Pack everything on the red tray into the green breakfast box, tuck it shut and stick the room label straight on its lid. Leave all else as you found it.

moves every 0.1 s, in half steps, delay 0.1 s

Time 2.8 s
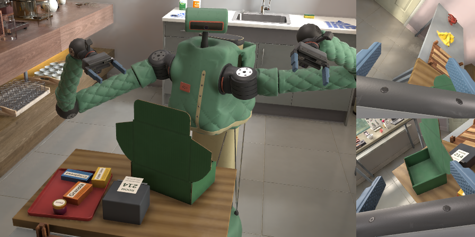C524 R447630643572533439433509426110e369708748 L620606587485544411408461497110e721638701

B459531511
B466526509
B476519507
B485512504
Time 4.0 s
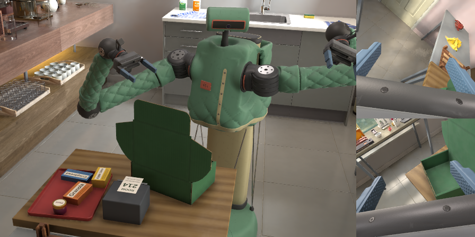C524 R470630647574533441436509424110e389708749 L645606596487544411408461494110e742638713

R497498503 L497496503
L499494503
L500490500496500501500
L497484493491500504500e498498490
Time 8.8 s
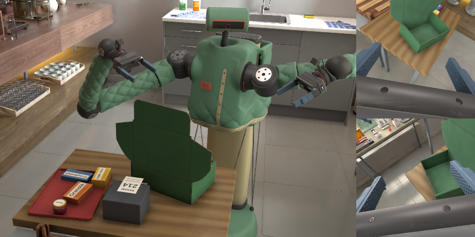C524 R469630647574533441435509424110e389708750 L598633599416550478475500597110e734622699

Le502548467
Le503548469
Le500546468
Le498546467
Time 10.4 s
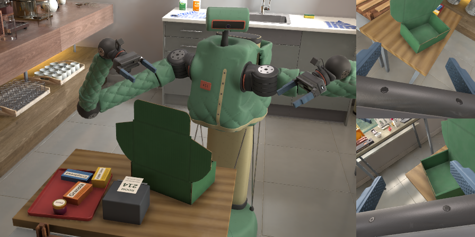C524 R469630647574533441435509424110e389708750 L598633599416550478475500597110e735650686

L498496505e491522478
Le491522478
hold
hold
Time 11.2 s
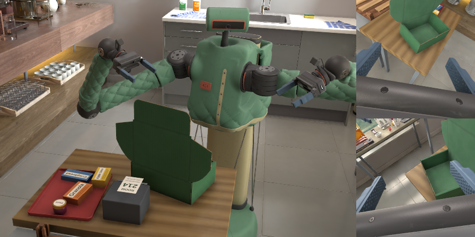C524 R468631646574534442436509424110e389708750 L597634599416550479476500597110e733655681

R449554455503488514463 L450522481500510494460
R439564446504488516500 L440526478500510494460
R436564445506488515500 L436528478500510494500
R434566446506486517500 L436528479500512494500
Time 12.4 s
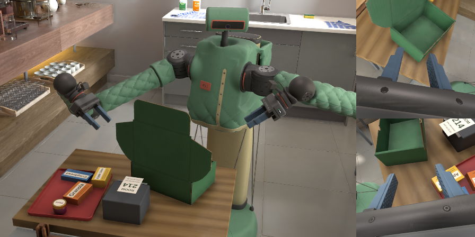C524 R431671612571562467458501409065e394704737 L562652583421561499499501600040e708661644

R434566444505486519500 L438528477499512492500
R437562447505488518500 L440526478500512494500
R443558451504488516500 L445524480500510496500
R459542465502492512500 L461518487500506496500
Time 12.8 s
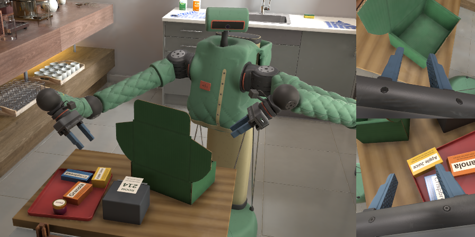C524 R417686599566572478467501405065e397697727 L548659578424565505508501600040e695664632

R475528480502496510500 L474510493499504496500
R486510492 L487500499
R496502500499500503500
R499498503 L500496504500500500500
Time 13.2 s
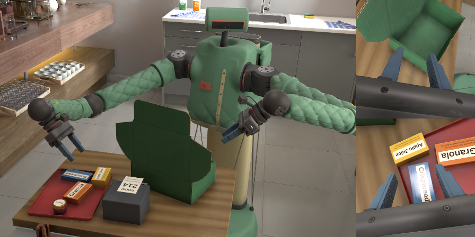C524 R410693593562576482472500404065e400693721 L542662575426567508511501599040e689665627

hold
hold
hold
R501494504
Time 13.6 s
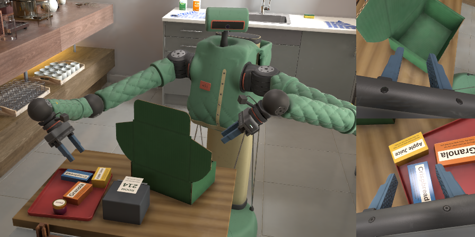C524 R410693593562577482472500404065e400693721 L542662575426567508511500599040e688665627

L501496502
hold
hold
hold
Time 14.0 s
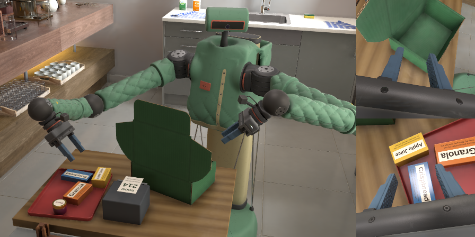C524 R410693593562577482471500404065e400693721 L542662575426567508511500599040e688665627

R501514502
R503536501
R505560502
R507574502
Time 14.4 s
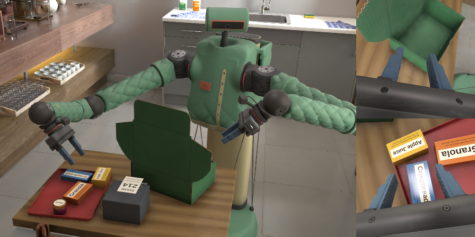C524 R411700593562577482471500404065e400696722 L542662575426567508511500599040e688665627

R504574500
R503566501
R501546504
R501528504
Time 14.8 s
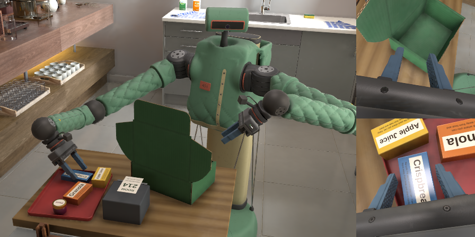C524 R412714593562576482472500404065e401703724 L542662575426567508511500599040e688665627

hold
R499500503
R499496503500500500486
hold
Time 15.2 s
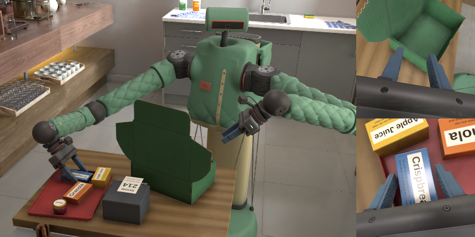C524 R412716593562577482472500404065e401704724 L542662575426567508511500599040e688665627

hold
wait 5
R500496504
Re514504482
hold
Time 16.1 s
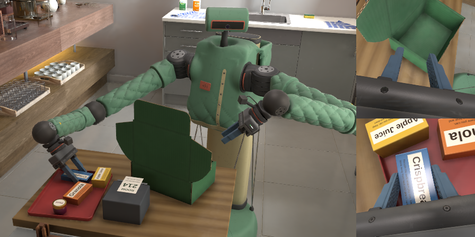C524 R412716593562577482472500404053e401704724 L542662575426567508511500599040e688665627

hold
hold
R500488504
R501476504
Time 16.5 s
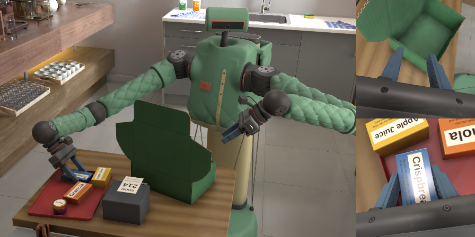C524 R412715593562577482472500404053e402704724 L542662575426567508511500599040e688665627

R508456510
R519440516500502500500
R535432529500506500500
R551434543500506500500
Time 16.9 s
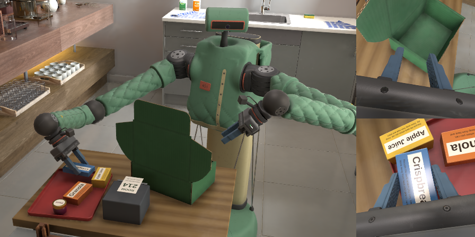C524 R416705596561577481470500405053e399702726 L542662575426567508511500599040e688665627

R567444551498506501500
R579456555497508499500
R588468556499508498500
R595472551499508498500
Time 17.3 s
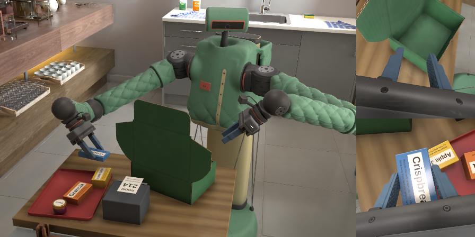C524 R432696607560577476464499407053e395706735 L542662575426567508511500599040e688665627

R597472542499506498500
R602474531499506498500e515522490
R605474517499508498500
R607478504499508498500
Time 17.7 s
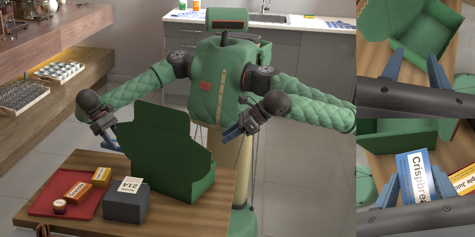C524 R453691613558576472459498409053e397710735 L542662575426567508511500599040e688665627

R602480491499506498500
R602486480500506500500
R603490471502508499500
R602494463502508499500e551506433
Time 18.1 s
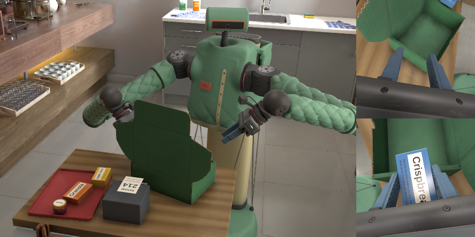C524 R472688610557577470455499411053e401710729 L542662575426567508511500599040e688665627

R603498461499506498500
R597504463500506500500
R592508467500506500500
R585510471500506500500
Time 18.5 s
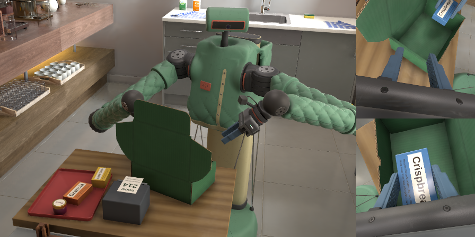C524 R496689600556577468450500413053e413710714 L542662575426567508511500599040e688665627

R564510482500506500500
R543506490
R519502499
R507498502
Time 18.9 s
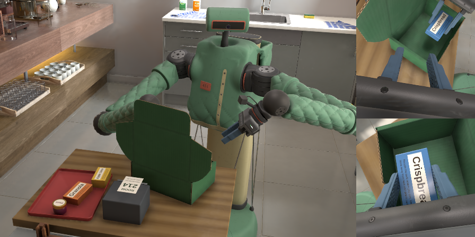C524 R506692597555577467448500415053e417710709 L542662575426567508511500599040e688665627

hold
hold
R499518503
R499542503
R499568503e513548517
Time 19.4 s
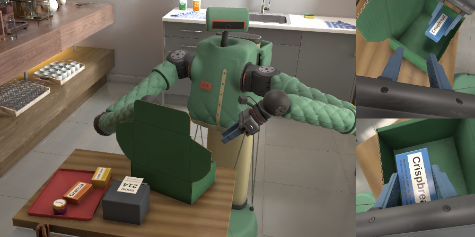C524 R506694597555577467448500415053e418713710 L542662575426567508511500599040e688665627

R499580503499500498500
R500580504
R499566503
R499542503
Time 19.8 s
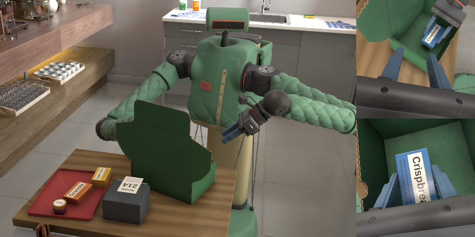C524 R506711597555576466448500415053e419723715 L542662575426567508511500599040e688665627

R499520503500502500511
R500506504
hold
hold
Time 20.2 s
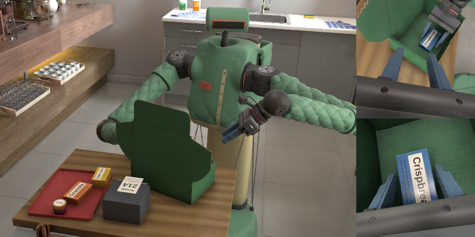C524 R506716597555576466447500415064e419724716 L542662575426567508511500599040e688665627

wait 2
R499486503
R499470503
R493448505500498500500
R483430511500496500500
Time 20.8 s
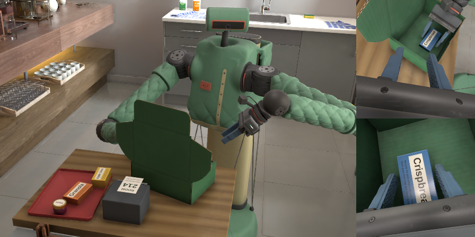C524 R506713597555576466447500415064e419723716 L542662575426567508511500599040e688665627

R463422521500494500500
R445422530500490500539
R428436541499490498500e470478518
R415446548499490498500e464486533
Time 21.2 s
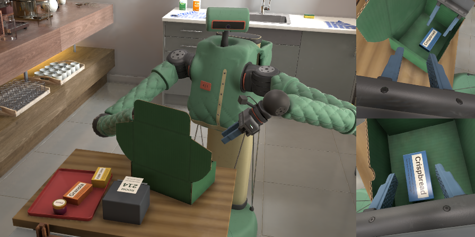C524 R499699600556577469451500413064e414715716 L542662575426567508511500599040e688665627

R409464554499488498500e461492543
R404474556500488500500e458492548
R400492553500490500500e462500551
R398502548502490499500
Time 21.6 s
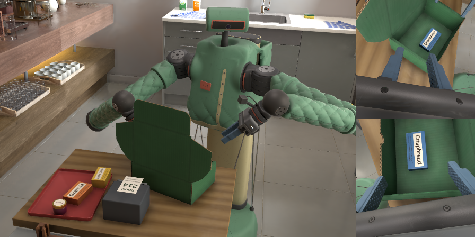C524 R478690612559576473459500409103e402712729 L542662575426567508511500599040e688665627

R396512531502486499500 L499496503
R399516511500484500500
R404518483500484500500
R413512458500484500500
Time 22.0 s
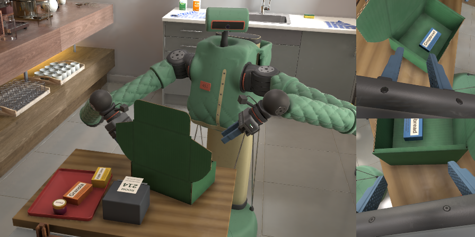C524 R456694616562576480468500405103e397711735 L542662575426567508511500599040e688665627

R424506435501482502500
R433506421499480503500
R441508420499482503500
R447510428499484503500
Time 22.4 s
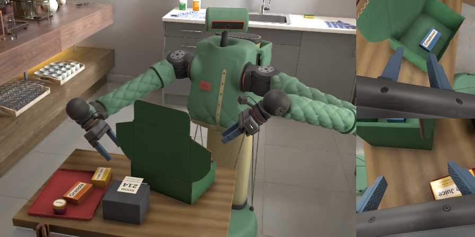C524 R440696602564576489482501402103e402702723 L542662575426567508511500599040e688665627

R457510448499488503500
R469508469499492503500
R484504487
hold
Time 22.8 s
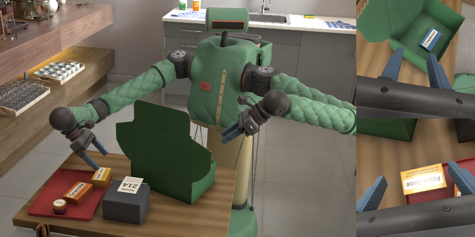C524 R431699592565576494490501401103e406697715 L542662575426567508511500599040e688665627

hold
hold
hold
hold
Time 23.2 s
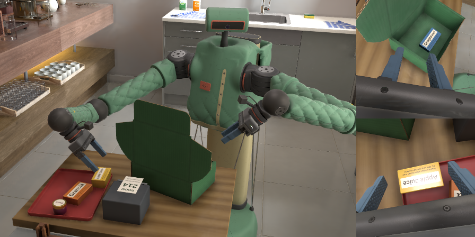C524 R432699591564577494490500401103e406697715 L542662575426567508511500599040e688665627

R503514501
R504534500
R504554500
R504558500e521532492
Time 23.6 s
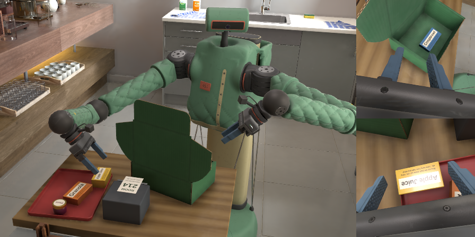C524 R432702591564577494490500401103e406698715 L542662575426567508511500599040e688665627

R503546503
R501528504
R499512503
hold
